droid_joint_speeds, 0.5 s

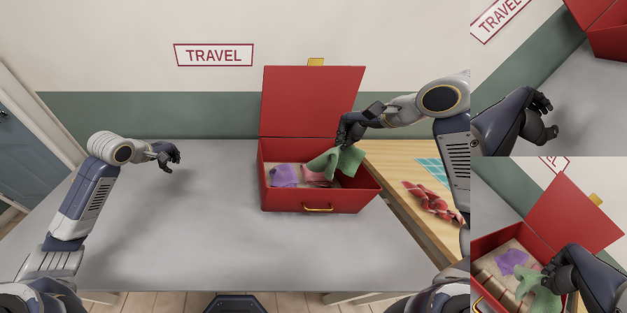R joints 63 80 -45 97 72 -95 12, 504 -327 1109, 7 2 -100, 98 17 7, 2, tips 13 33 125, 21 50 125, 2 52 127, -13 48 122, -28 49 109. L joints 54 56 -54 107 48 -85 13, 529 233 986, 13 -4 -99, -96 25 -13, 30, tips 15 -24 124, 21 -69 125, 4 -70 125, -12 -70 121, -27 -72 109. Torso joints 537. Base. Head 0 42. Camera 117 0 1405, 74 0 -67, 0 -100 0

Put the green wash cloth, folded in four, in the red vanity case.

[-0.01, -0.04, -0.09, -0.14, -0.10, 0.02, -0.04, 1.00, 0.000, 0.000, 0.000, 0.000, 0.000, 0.000, 0.000, 0.000, 0.000, 0.000, 0.000, 0.000, 0.000, 0.000, 0.000, 0.00, 0.00, 0.00, 0.00, 0.00, 0.00, 0.00, 0.69, 0.000, 0.000, 0.000, 0.000, 0.000, 0.000, 0.000, 0.000, 0.000, 0.000, 0.000, 0.000, 0.000, 0.000, 0.000, 0.000, 0.000, 0.000, 0.000, 0.00, 0.00]
